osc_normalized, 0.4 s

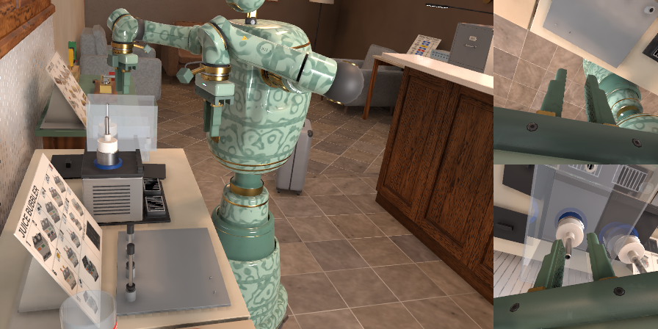R 410 -189 387, 1 0 -100, -28 96 0, 28. L 360 378 431, 0 0 -100, 0 -100 0, 24. Base. Camera 815 1262 762, -50 -78 -38, -86 50 10

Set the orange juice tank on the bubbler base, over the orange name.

[-0.058, -0.233, 0.006, 0.004, -0.004, 0.449, 0.49, 0.000, 0.000, 0.000, 0.000, 0.000, 0.000, 0.57, 0.000, 0.000, 0.000]
